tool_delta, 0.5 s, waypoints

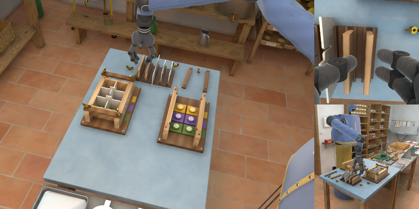R 10 1016 1192, 0 100 0, -98 0 21, 29, tips 0 -27 176, 15 25 178, -15 25 178. Base. Camera 1108, 7 75 66, 100 -9 0

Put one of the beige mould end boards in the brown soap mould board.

R503503530500499500486t500507499i500494499m500495499
